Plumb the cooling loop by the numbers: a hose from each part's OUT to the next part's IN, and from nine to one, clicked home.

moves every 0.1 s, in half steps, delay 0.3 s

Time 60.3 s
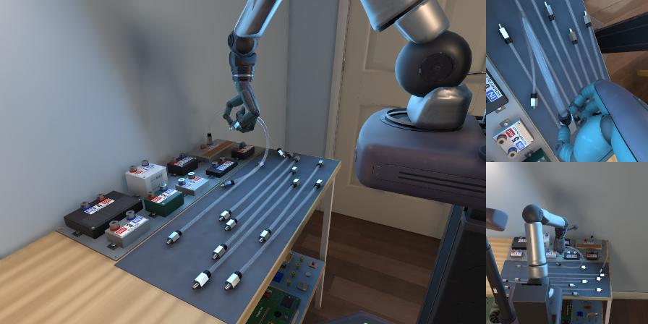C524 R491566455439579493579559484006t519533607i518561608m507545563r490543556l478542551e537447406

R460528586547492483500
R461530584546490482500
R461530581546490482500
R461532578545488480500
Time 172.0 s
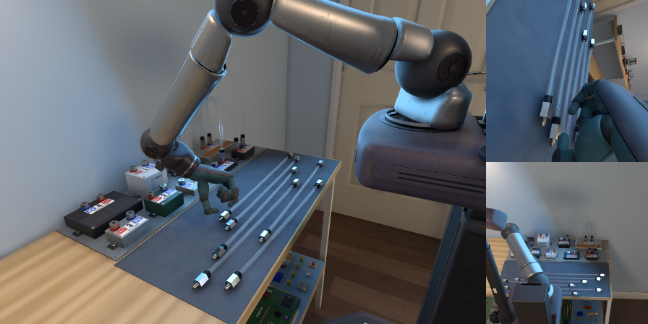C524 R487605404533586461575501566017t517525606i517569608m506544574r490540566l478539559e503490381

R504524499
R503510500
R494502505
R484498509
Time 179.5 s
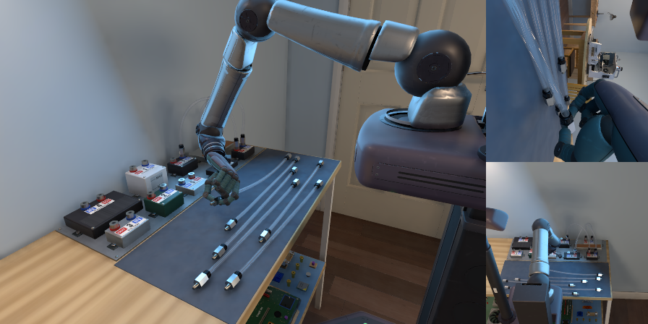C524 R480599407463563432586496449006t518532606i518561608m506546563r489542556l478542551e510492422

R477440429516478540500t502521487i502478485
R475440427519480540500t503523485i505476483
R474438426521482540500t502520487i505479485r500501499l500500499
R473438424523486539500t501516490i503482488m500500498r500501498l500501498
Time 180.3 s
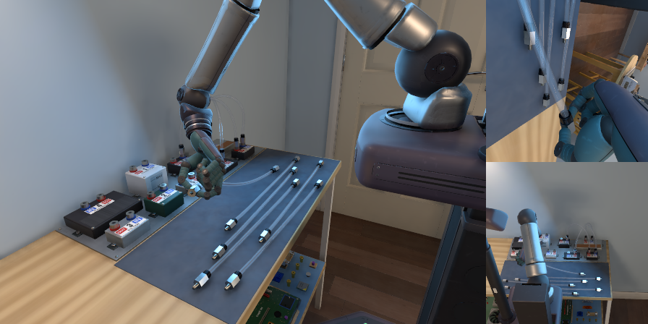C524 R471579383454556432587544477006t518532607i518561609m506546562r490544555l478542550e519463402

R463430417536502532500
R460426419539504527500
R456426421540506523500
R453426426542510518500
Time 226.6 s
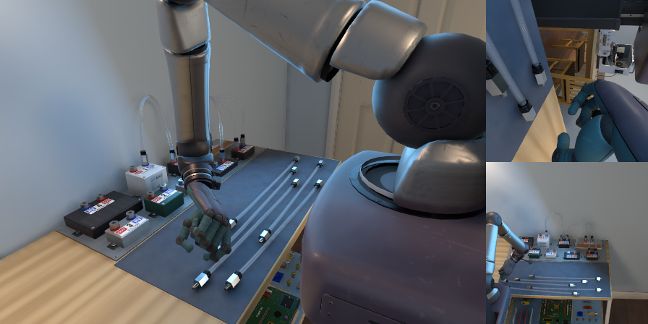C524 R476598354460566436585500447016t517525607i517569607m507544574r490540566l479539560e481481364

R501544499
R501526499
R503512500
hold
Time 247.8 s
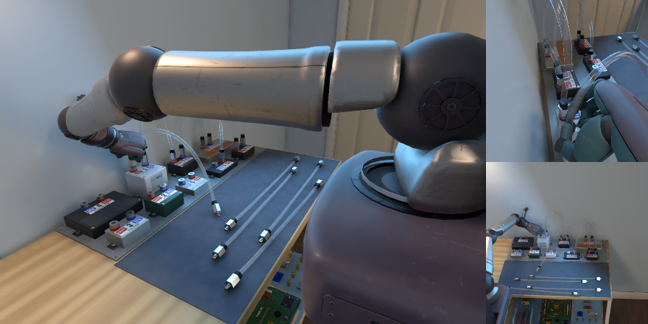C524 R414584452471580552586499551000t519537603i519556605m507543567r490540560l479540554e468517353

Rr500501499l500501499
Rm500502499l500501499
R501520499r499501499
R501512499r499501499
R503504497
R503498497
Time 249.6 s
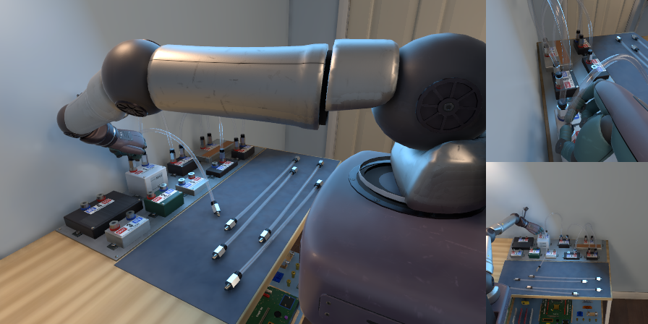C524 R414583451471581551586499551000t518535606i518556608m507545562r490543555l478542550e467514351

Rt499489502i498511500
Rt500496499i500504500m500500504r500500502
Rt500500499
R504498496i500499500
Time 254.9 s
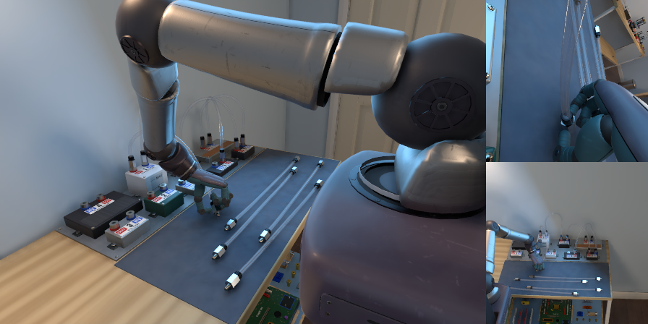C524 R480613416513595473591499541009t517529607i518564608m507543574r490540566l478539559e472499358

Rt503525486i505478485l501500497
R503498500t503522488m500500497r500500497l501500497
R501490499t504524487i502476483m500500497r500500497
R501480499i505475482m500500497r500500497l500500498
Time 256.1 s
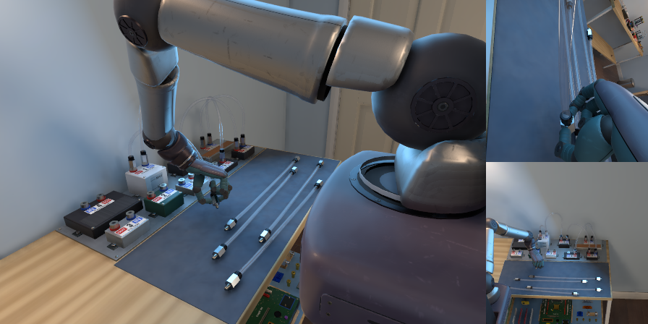C524 R480605416512595472591500541005t517533607i518561609m507543565r490541558l479540553e473494357

R489438483529502511500
R478418471542502515500
R471418464543502517500i506475480r499502499
R463428461545500515500
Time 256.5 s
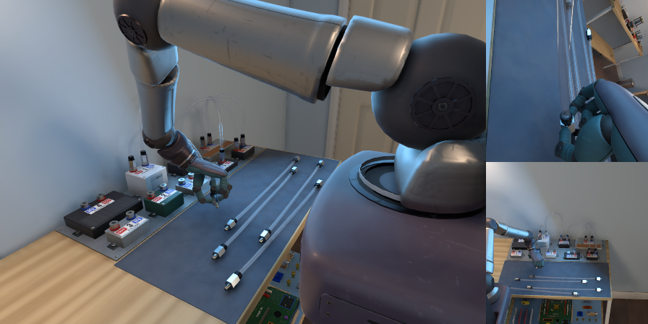C524 R480605416512596474591500540005t517533607i518561609m507545563r490541557l478541551e473493356

R456434462546498517500
R450440462546496517500
R446444466545494518500
R440450474543490520500
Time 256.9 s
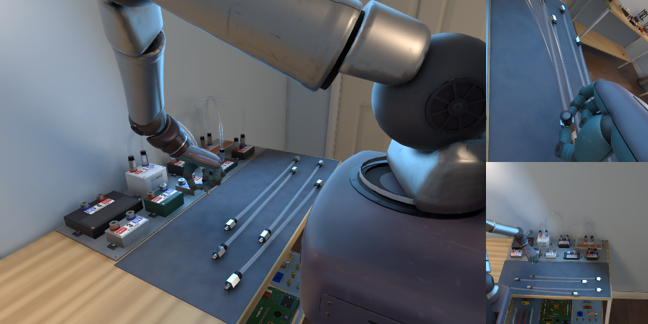C524 R475591412503600498592498539006t517533607i518561609m507545563r490543556l478542551e472480338

R435458487543488520500
R433470511543486520500
R437484535542484521500
R446504559539480524500
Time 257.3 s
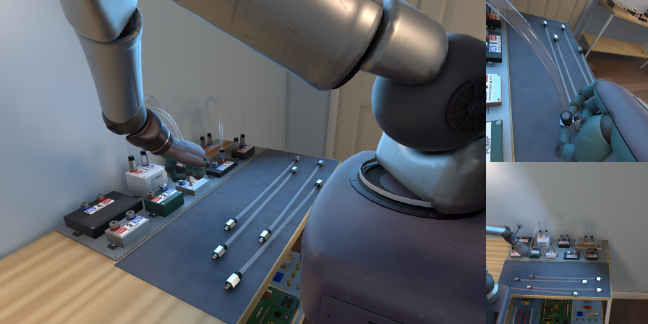C524 R465581407492596525591497542006t517533607i518561609m507545563r489543556l478542550e473477317

R457520571536478524500
R467540578535476525500
R474554577530476526500
R481564565523478522500
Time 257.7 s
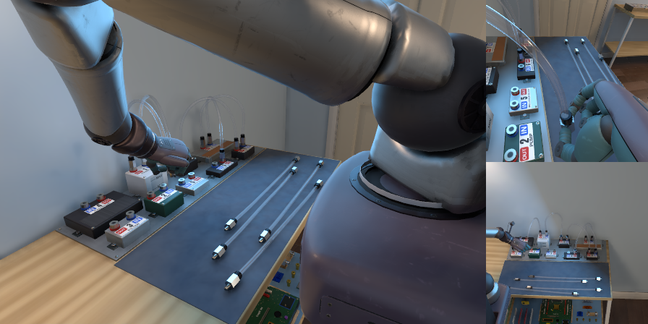C524 R453578412477586546587497549006t517533607i518561609m507545563r489543556l478542550e471485306

R486562549516484517500
R494544528
R498522513
hold
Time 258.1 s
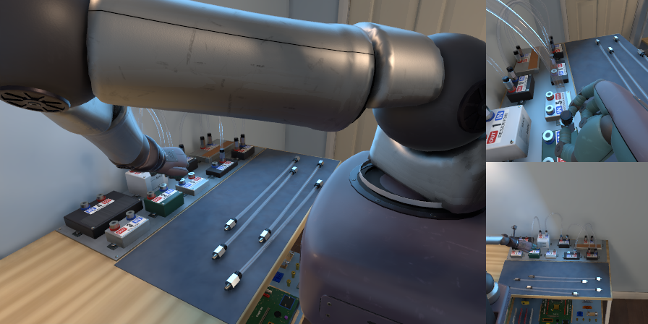C524 R447585425459572556580499560006t517533607i518561609m507545563r489543556l478542550e466503305

hold
R494504511497500497500
R485508522493500496500
R478510532489500494500
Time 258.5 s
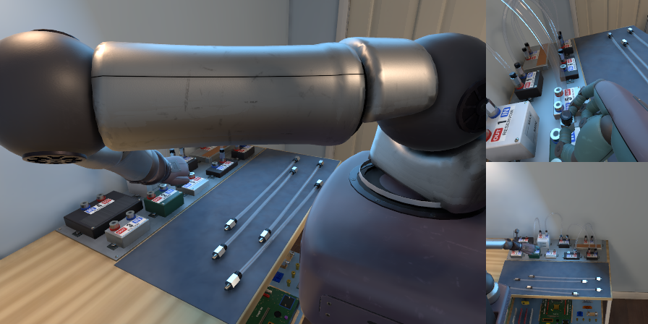C524 R445591428454568557577499563006t517533607i518561609m507545563r489543556l478542550e465512306

R481510532489500494500
R487512524492500494500
R492512515
R497508506
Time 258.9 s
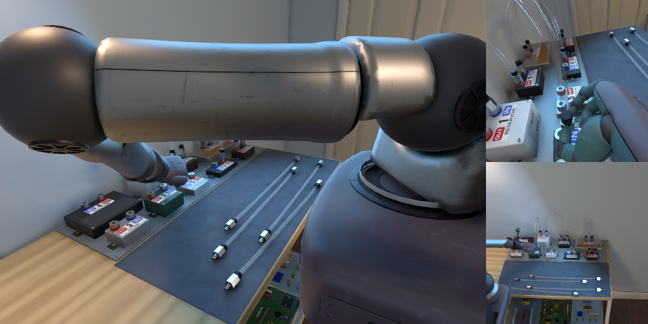C524 R443592431455570555577500563006t517533607i518561609m507545563r489543556l478542550e464511311

hold
hold
hold
R503500500
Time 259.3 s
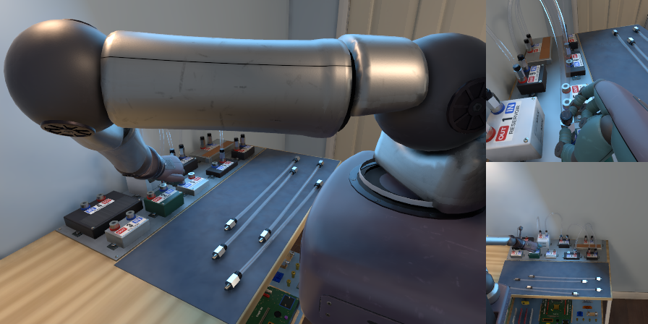C524 R441594434457573553577500563006t517533607i518561609m507545563r489543556l478542550e463510317

R503504500
R503510500
R501514501
hold
hold
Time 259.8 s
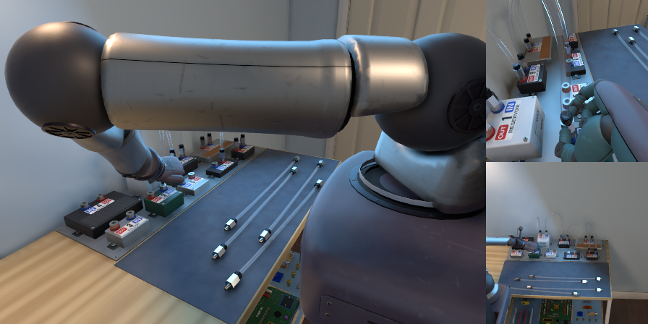C524 R441595434457573553577500563006t517533607i518561609m507545563r489543556l478542550e463510317

R503502500
hold
hold
R501508501
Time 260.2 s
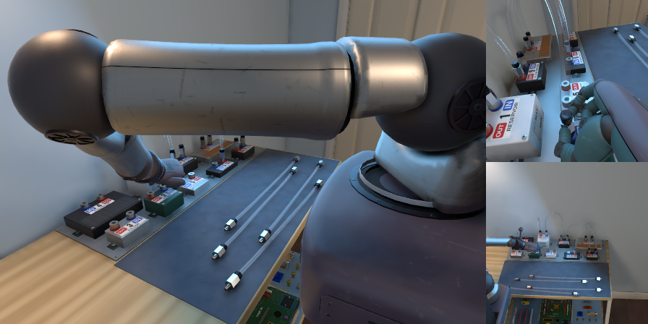C524 R441596434457573553577500563006t518533607i518561608m507545563r489543556l478542550e463512317

R501512501
R501516501
R500518500
R500518500t502523486i506474480
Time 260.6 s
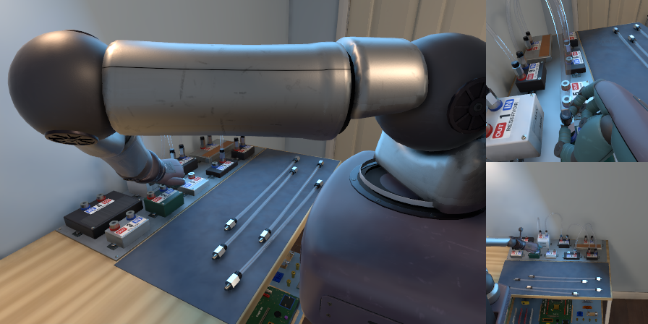C524 R441596434457573553577500563006t518533606i518561608m507545563r489543556l478542550e463512317

hold
hold
hold
hold
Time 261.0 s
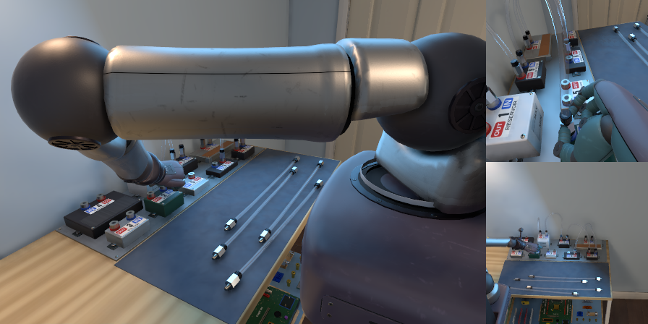C524 R441598434457573553577500563006t519532606i518561608m507545563r489543556l478542550e463513317

hold
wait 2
R501502499t500521488i505477483
R503496500t500510495i503488493
Rt500499500i500501500
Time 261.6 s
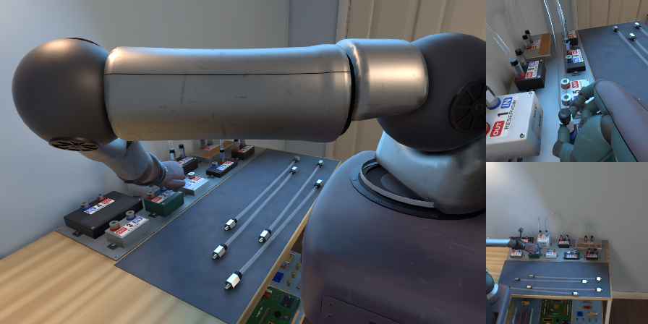C524 R441598434457573553578500563006t520532606i518561608m507545563r489543556l478542550e463514317

R501492501t500497500i499503500
R500480503494500497500t500495501i498505500
R498466504489500491500t499494502i498506500m500499504r500499502l500499501
R500454506485500490500t498497500m500499506r500498506l501498505
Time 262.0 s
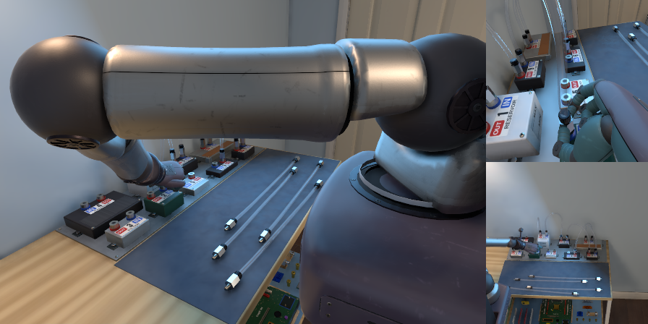C524 R441598434457574552577500563006t520532606i519561608m507545563r489543556l478542550e463513317

R500452506485502487500i499502499m500500506r500499504l501499504
R501466504m500500506r501497504l500500505
Ri500499500m500500505r501498504l500499504
Rm500499504l501499504
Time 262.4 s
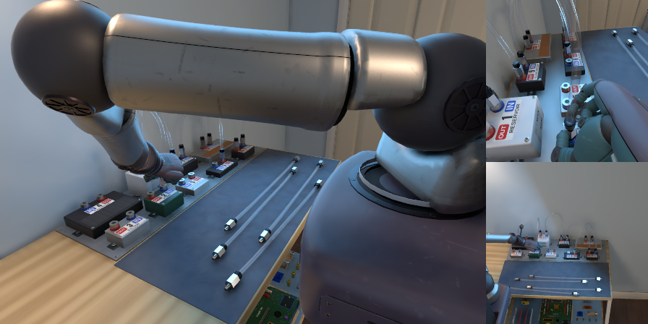C524 R440593434460578548577500563015t518526607i517568608m507544567r490542559l478540553e464506320

Rr500500502
Rm500500501r500500502
Rl500500501
Rr500501501
hold
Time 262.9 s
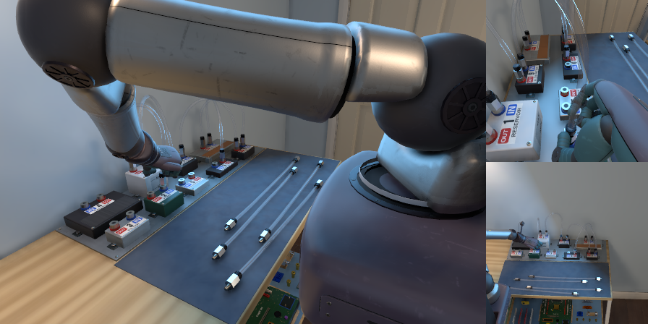C524 R440590434463581546578500563014t518526606i517567608m507544574r491539565l479539559e465500323

R503500500
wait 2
R507500499t500505500i501495500
R511498497
Ri501495500
R508498500t500502500i501495500
Ri500495500
R501500501t500502500i500495500
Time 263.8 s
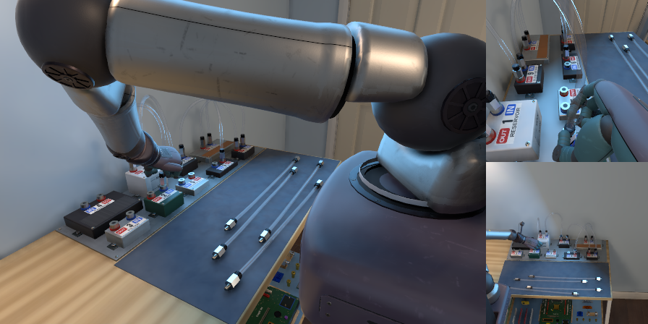C524 R441590434463581546578500563009t518530606i518563608m507544574r491540565l479539560e465500323

R499500501t500503500i500495500
R494502500t500504500i501495500
R494508500t500504500i501494500
R497516500t500504498i501495497
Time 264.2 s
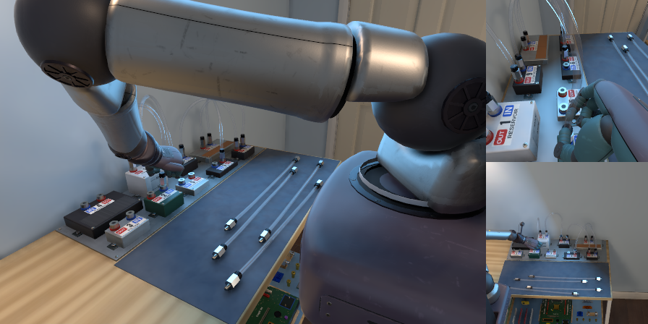C524 R442590434463581546578500563004t518532607i518558608m507544574r491540565l479539560e465499323

R500520500t501515491i503485490m500500498r499500498l500500498
R500524500t503524484i505478482m500500497r499500497
R500526500t503526484i506476482m500500497l501500497
R500530500i505477484m500500497r500500497
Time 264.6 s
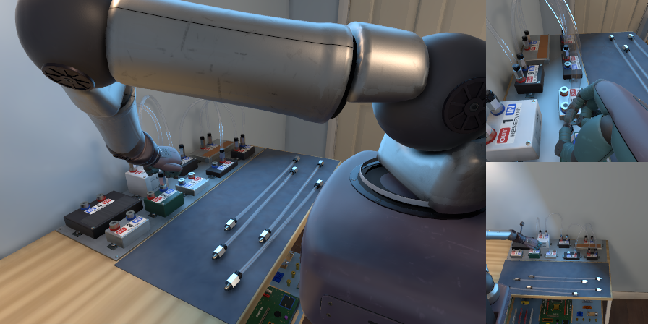C524 R441590434463581546578500563001t518534607i519556609m507544574r491540565l479539560e464500323

R499534499m500500497r500500497l501501497
R497536497497500500500t502524487m500500497
R499534499m500500497r500501497l500500498
R499528499i505476486m500500497l500500498
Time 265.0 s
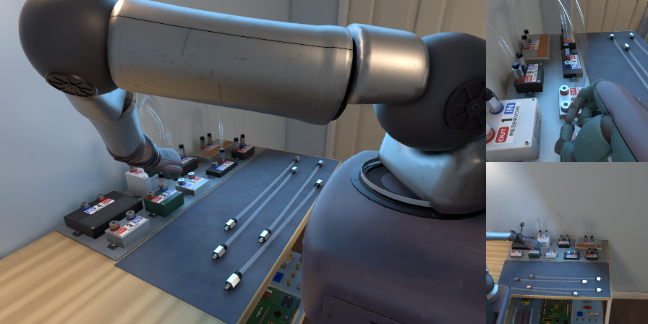C524 R441591435463581546578499563000t519536603i519555605m507544570r490540562l479539557e464502323

Rm500500497r500501497l500500498
Rm500500497l500501498
Rr500501498l500501498
R499526499m500501498
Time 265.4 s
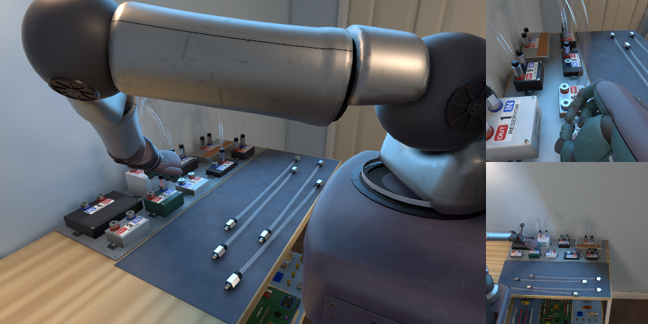C524 R440593434463581546578500563000t519536602i519556604m507544566r490541559l479540554e464503324

R499520499r500501499l500501499
R500512497r500501499
R500504497
R501498499
R501492499
R503486500i506476484
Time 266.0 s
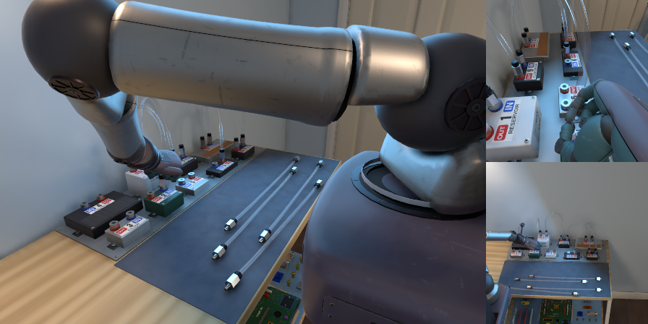C524 R441593434464581546578500563000t519536603i519556605m507545563r490542556l478542551e464503324

Rt503524485i506475483
Rt503524484i506475482
Rt503525483i506475481
hold
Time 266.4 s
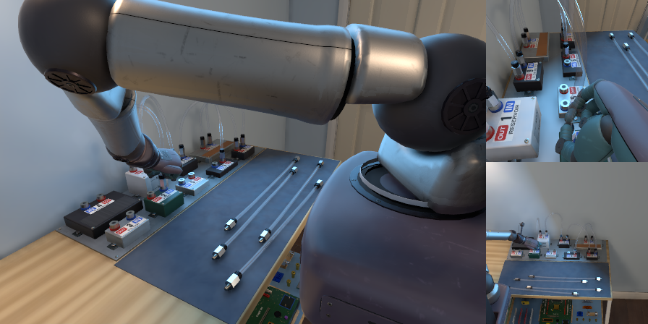C524 R441591434464581545578500563000t518536605i519556607m507545563r490543556l478542551e464501323

hold
R503498500t503525482
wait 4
R503498500
hold
hold
Rt503524483
Rt502516490i504484488m500499503r500499502l500499501
Rt500501498i500500497m500498507r500499503l501498503
Rt499491501i499512500m499500508r500499506l501498508
Rt499489501i498513500m499500508r500499505
Rt499488501i498511500
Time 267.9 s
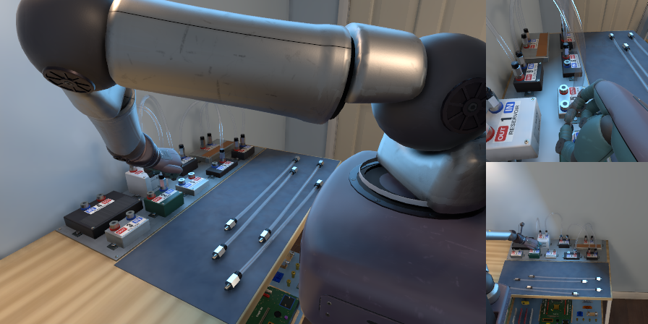C524 R441591434463581545578500563000t518536606i519556608m507545563r490542556l478541551e464501323

Rt500496500i500504500r500500502
Rm500500501r500500502
R504498499i500499500
R515486486r500500502
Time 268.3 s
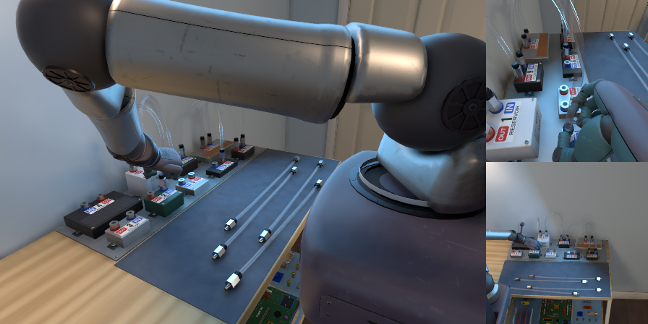C524 R441591434463581545578500563016t517525606i517569608m506544573r490541562l479539559e464501323

R525474471499502501500
R540466449489506503500r500500502
R549470435477512502500
R553480428467518500500
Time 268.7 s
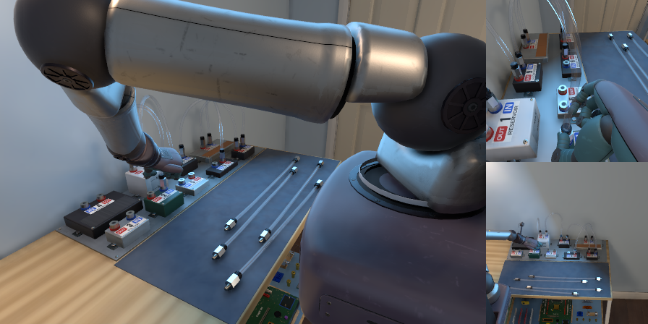C524 R442590433464581545578500563017t517525606i517569607m506544574r490541565l479539559e465500322

R553492428462522500500
R549500429459524500500
R544506431456524500500
R544508433456524500500
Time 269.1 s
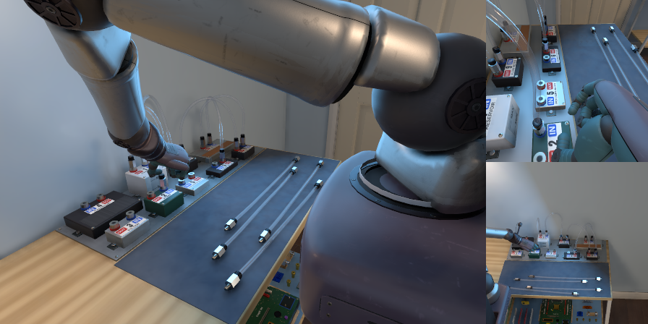C524 R449586422466586537582509556016t517525606i517569607m506544574r490541566l479539559e468487319

R544510436456524500500
R543510438458524502500
R540510440458524502500
R540510440458524502500
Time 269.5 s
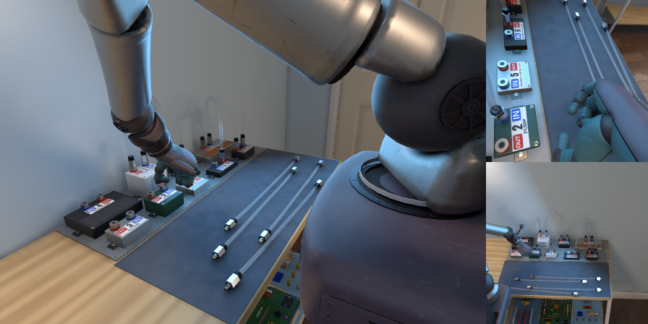C524 R457587409470593520589521540016t517525606i517569607m506544574r490541566l479539559e474474325

R541508442458524502500
R541506442458524502500
R541504442458524502500
R541502442456524500500
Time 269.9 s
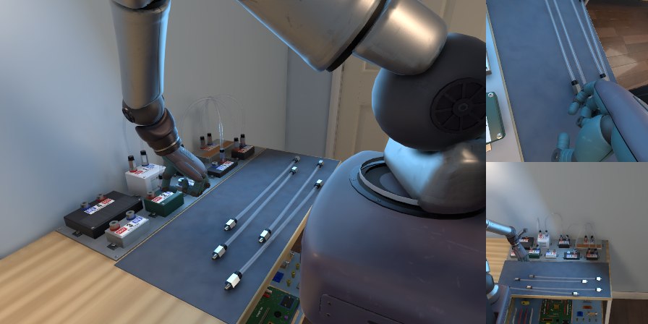C524 R464589398470595501593529521016t517525606i517569607m506544574r490541566l479539559e479467334

R541500442456524500500
R540500443458524502500
R541500442459524500500
R543500440459524500500
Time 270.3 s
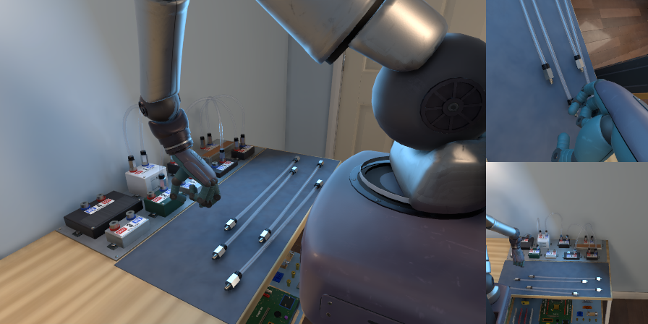C524 R471590387468593482595532499016t517525606i517569607m506544574r490541566l479539559e484463342

R544498439459522500500
R544500436458524502500
R546500435458524502500
R547502431458524502500
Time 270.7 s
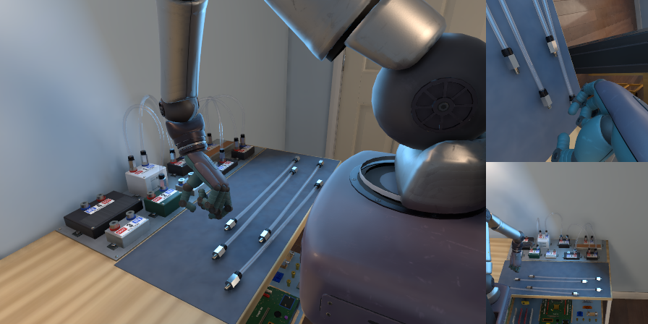C524 R477590376464586465593529478016t517525606i517569607m506544574r490541566l479539559e487462351

R549504429458524502500
R549512426459524500500
R546516432462522500500
R532514453475514499500
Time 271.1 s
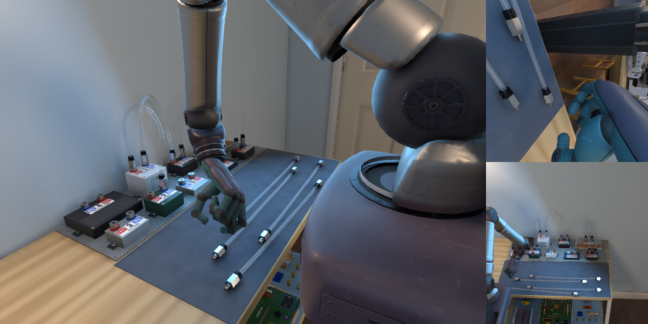C524 R484589364457575450588522458016t517525606i517569607m506544574r490541566l479539559e491463359

R516506476
hold
hold
hold
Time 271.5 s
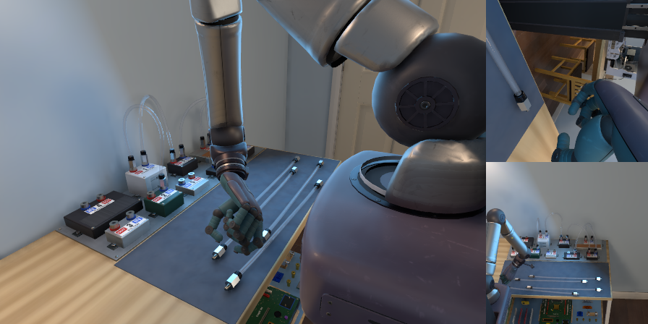C524 R491591354451565441582513445016t517525606i517569607m506544574r490541566l479539559e492468368

R504540499501496499500
R507578496504494499500
R506598495506494497500
R504590496
R504572499
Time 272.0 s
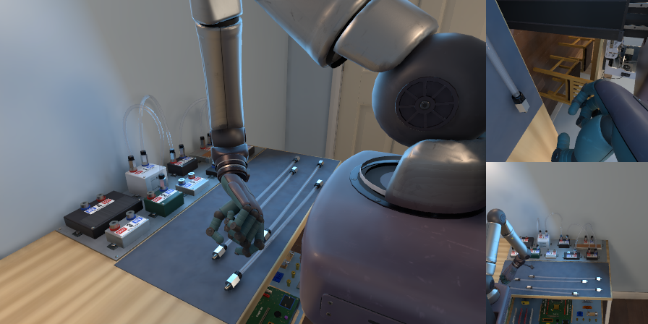C524 R491592353451565441583512445016t517525606i517569607m506544574r490541566l479539559e492470369

R503554500
R503532500
hold
hold
